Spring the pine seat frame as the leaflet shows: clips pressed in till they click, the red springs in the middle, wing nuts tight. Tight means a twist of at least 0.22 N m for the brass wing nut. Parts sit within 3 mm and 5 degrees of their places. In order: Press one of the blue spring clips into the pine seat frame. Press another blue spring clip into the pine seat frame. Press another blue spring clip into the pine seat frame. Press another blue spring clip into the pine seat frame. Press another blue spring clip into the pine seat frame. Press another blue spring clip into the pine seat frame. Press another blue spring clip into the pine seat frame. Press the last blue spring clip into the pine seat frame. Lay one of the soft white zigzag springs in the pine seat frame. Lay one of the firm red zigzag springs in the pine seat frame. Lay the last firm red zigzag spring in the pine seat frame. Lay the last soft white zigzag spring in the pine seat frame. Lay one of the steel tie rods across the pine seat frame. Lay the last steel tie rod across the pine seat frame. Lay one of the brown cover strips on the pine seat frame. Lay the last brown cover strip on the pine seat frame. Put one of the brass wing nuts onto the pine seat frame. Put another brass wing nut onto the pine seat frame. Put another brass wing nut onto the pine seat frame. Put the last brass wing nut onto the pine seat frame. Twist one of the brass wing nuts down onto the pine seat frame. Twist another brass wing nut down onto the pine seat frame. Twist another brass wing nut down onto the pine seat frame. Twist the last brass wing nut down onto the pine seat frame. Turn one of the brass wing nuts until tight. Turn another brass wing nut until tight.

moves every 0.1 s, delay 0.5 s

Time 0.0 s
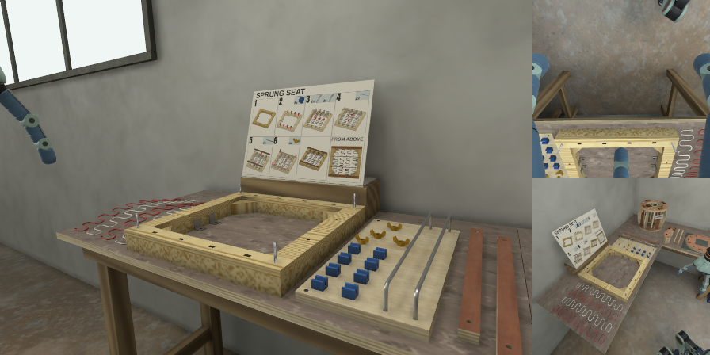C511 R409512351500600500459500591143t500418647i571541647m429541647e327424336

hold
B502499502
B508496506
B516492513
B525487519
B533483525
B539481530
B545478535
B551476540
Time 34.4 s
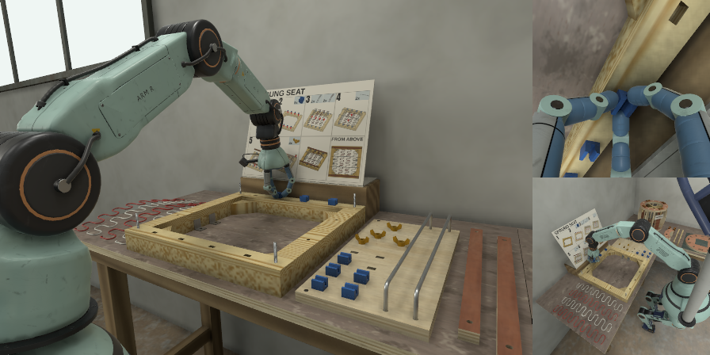C511 R506561501511598513557483580014t500490642i515507644m485508644e464469421

R502510502t500501500i499500500m501500500
R502508502t500498500i502501500m498501500
R501506501t500496501i503503501m497503501
R501503502t500496501i504503501m496503501
R501500501t500496501
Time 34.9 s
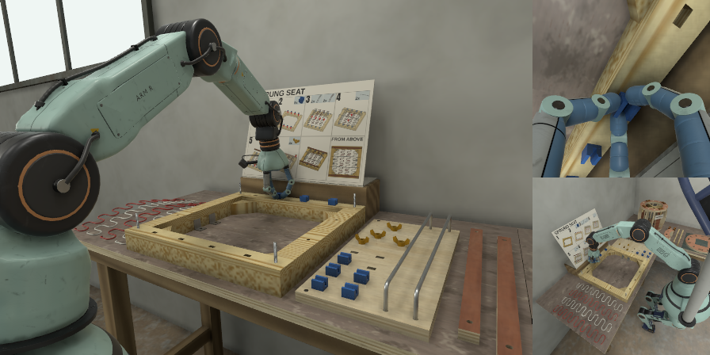C511 R506562501511598514557482580012t500491641i515505643m485506644e463468421

R501497501
R501494501t500497501i500501500m500501500
R500495500m501500500
Rt500501500i499500500
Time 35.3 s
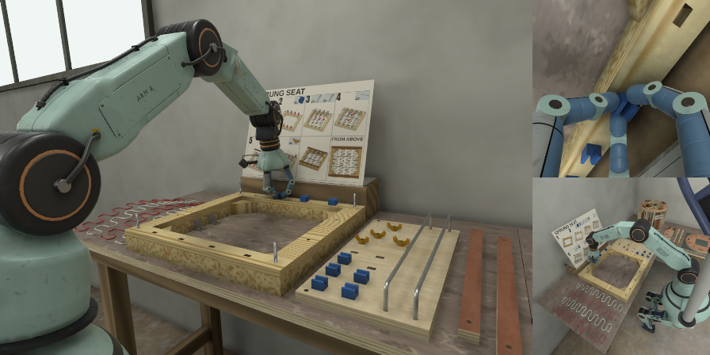C511 R506562501511599513557483580016t500489641i517506643m483506644e463469421

R500500500t500497501i501501500m499501500
Rt500493503i502503502m498503501
R500498500t500491504i503504502m497504502
R500489500t500493503i503504502
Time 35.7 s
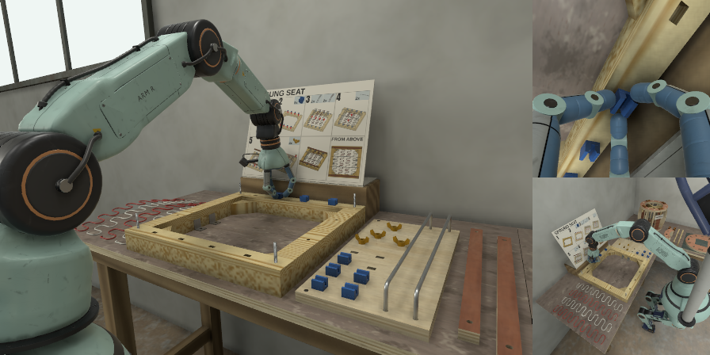C511 R507560502511599513557483580023t500485642i519508644m480508645e463468420

R501480498t500495502m498502501
R504477485
R508479470m499501500
R512486458500499500500
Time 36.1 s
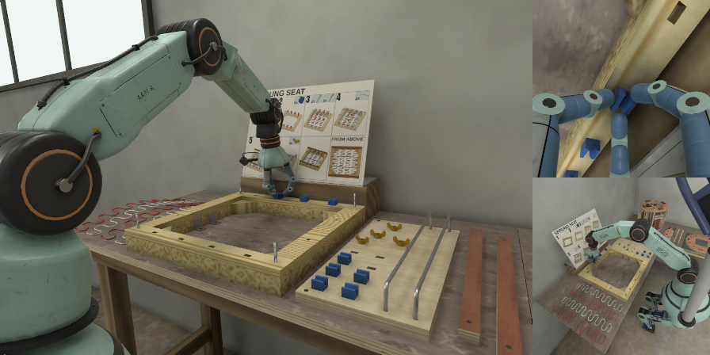C511 R507560501511599513557483580028t500480644i520510645m480510645e463468420

R513495452t500501500
R514500449t500507497i492496497m508496497
R514500449500500500500t500502500i498499500m502499500
R514500449t500508497i489494496m511494496
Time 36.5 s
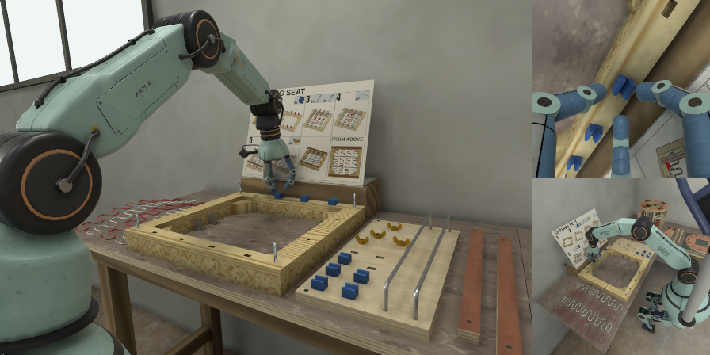C511 R508552497511599513557483580036t500474647i522512646m478512646e463460414

R514500448t500498501i502501501m498501501
R514500449t500506498i492495497m508495497
R514500449t500496502i505503503m495503503
R514500449
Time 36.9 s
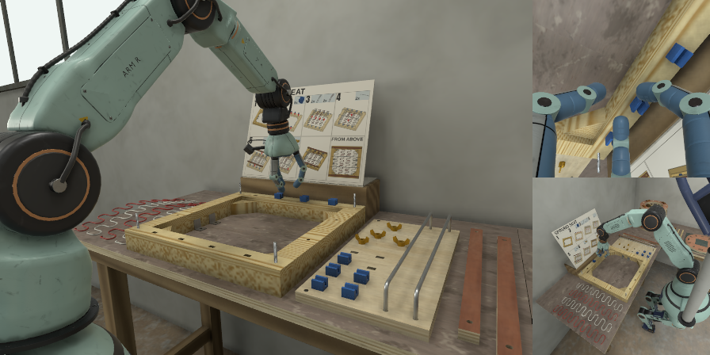C511 R514550476511598514557482580030t500477645i520511645m480511645e463448401

R514500450500500500500
R514500450i503502501
R515500449
R514500449
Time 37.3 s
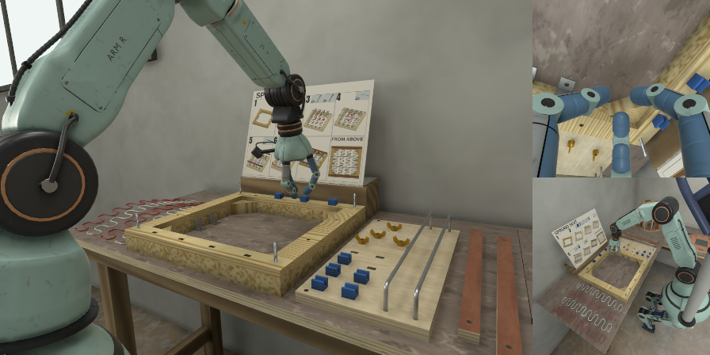C511 R520549453511598515557482580021t500481645i515508644m485509644e462440390

R514500449499499500500
R514502450
R513508453500500500500
R510519467
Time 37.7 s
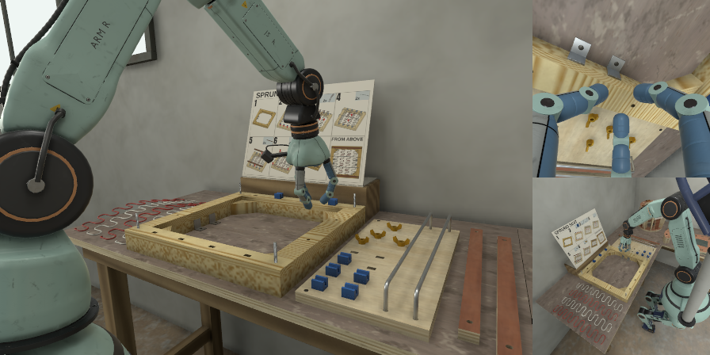C511 R526549431511598515557481580031t500477647i520511647m480512647e461436381

R506528481
R502527492
R500520498
R499510500
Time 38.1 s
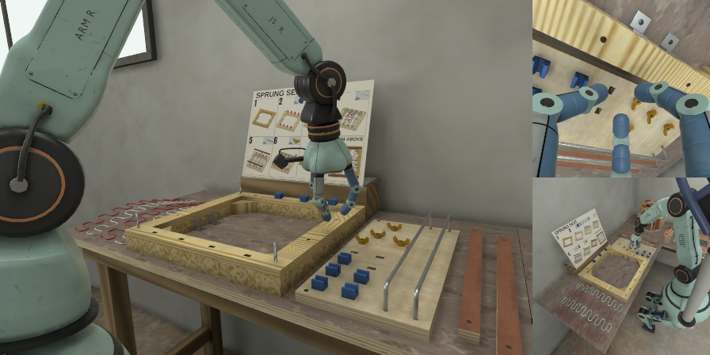C511 R532550408511598516556481581031t500477647i520512647m480512647e462434375

hold
hold
R500500501
hold
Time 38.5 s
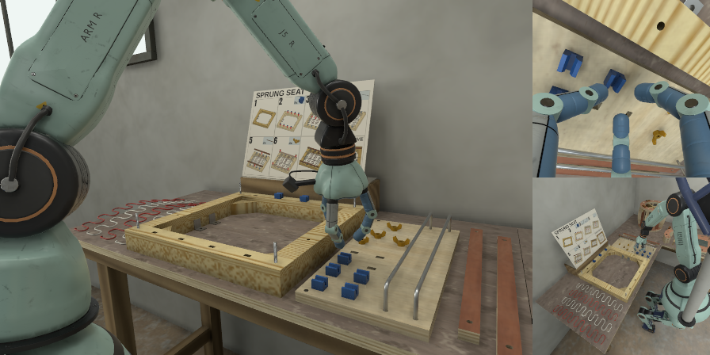C511 R534561401511598516556481581032t500477647i520512647m480512647e469437376

hold
R500506500
R500512500500499500500
R501513500
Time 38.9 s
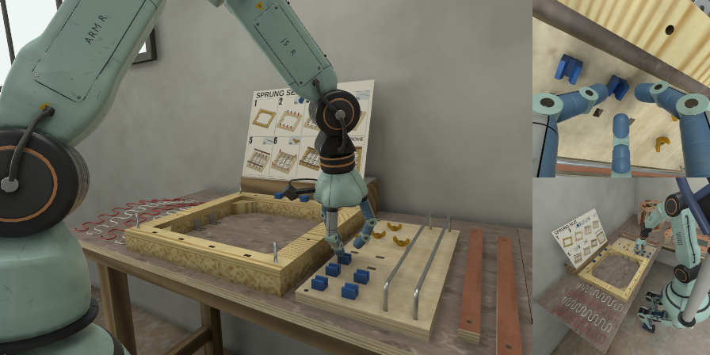C511 R534562401511598515556481581032t500477647i520512647m480512647e469438376

R500511500
R500506501
hold
hold
